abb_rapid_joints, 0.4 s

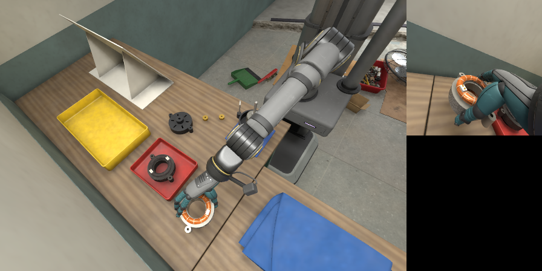R joints -22 45 -33 66 7 26 46, 719 -3 891, 35 15 -92, 77 -61 19, 81, tips 12 -6 104, 19 92 103, 2 88 106. Torso joints 402. Base. Camera 768 121 1420, -36 -40 -84, -62 78 -10
MoveAbsJ [-22.0,45.2,-33.4,65.5,6.7,25.5,46.4], vmax, fine, tool0;
g_MoveTo 80.6;
Set_thumb [12.4,-5.9,103.8];
Set_index [18.8,91.6,103.1];
Set_middle [1.8,87.9,106.1];
Set_torso [401.8];
Set_base [0.0,0.0,0.0];

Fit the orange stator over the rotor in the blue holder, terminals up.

MoveAbsJ [-11.5,29.1,-12.8,78.5,11.3,21.8,19.6], vmax, fine, tool0;
g_MoveTo 68.1;
Set_thumb [15.4,47.5,95.3];
Set_index [16.3,47.9,106.1];
Set_middle [4.8,59.9,104.1];
